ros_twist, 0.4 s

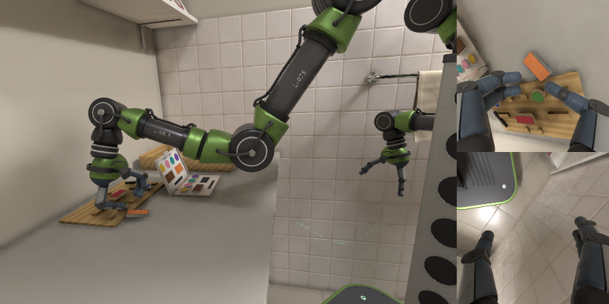R 175 -226 738, 31 0 -95, 95 0 31, 126, tips 0 -75 146, 12 74 147, -12 74 147. L 406 633 839, 8 -35 -94, -22 91 -35, 32, tips 0 26 130, 12 -24 131, -12 -24 131. Base. Camera -248 741 1130, 81 -52 -26, -56 -83 -5

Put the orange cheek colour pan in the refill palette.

right_twist: {linear: {x: 0.000, y: 0.000, z: 0.000}, angular: {x: 0.00, y: 0.00, z: 0.00}}
right_gripper: {position: 0.126}
right_thumb: {thumb_x: 0.000, thumb_y: 0.000, thumb_z: 0.000}
right_index: {index_x: 0.000, index_y: 0.000, index_z: 0.000}
right_middle: {middle_x: 0.000, middle_y: 0.000, middle_z: 0.000}
left_twist: {linear: {x: -0.009, y: 0.001, z: -0.001}, angular: {x: 0.11, y: 0.08, z: 0.15}}
left_gripper: {position: 0.033}
left_thumb: {thumb_x: 0.000, thumb_y: 0.000, thumb_z: 0.000}
left_index: {index_x: 0.000, index_y: 0.000, index_z: 0.000}
left_middle: {middle_x: 0.000, middle_y: 0.000, middle_z: 0.000}
cmd_vel: {linear: {x: 0.000, y: 0.000}, angular: {z: 0.000}}
